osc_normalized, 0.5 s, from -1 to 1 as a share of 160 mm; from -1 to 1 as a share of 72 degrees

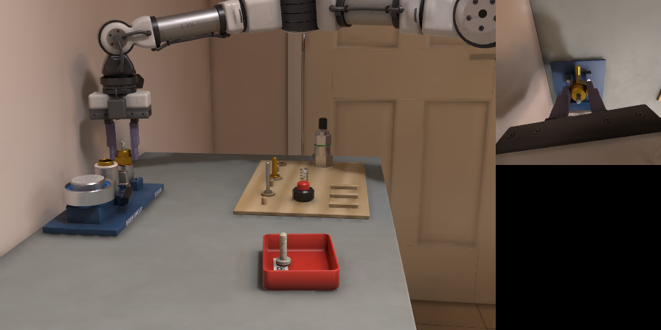R 901 -35 84, 0 1 -100, -98 -19 0, 31. Base. Camera 474 1038 360, 16 -95 -26, -99 -16 -2

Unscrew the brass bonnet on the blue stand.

[0.002, -0.006, 0.002, 0.000, -0.006, 0.770, 1.00, 0.000, 0.000, 0.000]
